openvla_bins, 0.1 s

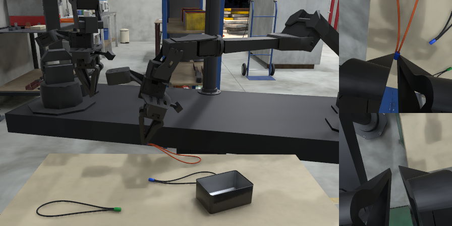R -189 -54 772, -2 95 31, 1 31 -95, 13. L -57 57 705, -30 91 28, 8 32 -94, 6. Camera 355, 0 -94 -33

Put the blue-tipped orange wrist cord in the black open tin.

128 128 128 128 128 128 50 133 116 114 126 124 128 0
